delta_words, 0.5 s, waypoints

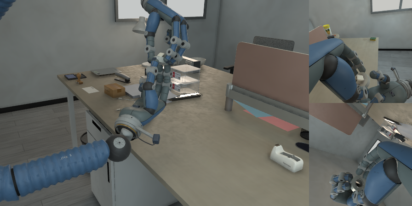R 20 237 928, 16 -91 38, 38 41 83, 53, tips 26 36 198, 42 114 200, 11 115 200, -18 65 107. L 27 202 945, -15 91 -38, -84 8 53, 46, tips 27 -39 198, 42 -110 200, 11 -110 200, -19 -69 90. Camera 625, 1 37 93, 100 -2 0

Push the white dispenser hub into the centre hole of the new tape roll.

R down 1 open 1t500500500i500500500m500500500r500500500 L right 0 close 15t500489498i499505499m500507498r500500500
